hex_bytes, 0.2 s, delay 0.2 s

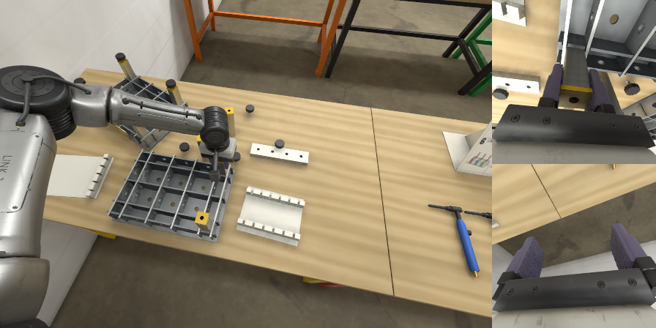R 539 401 53, 0 100 0, 92 0 -39, 94. L -80 588 347, 0 100 0, -98 0 20, 32. Base. Head 23 60. Camera 710, 0 87 50, 100 0 0

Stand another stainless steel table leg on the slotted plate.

8008008008008008000008008017FF80080B802FFF800800800800800
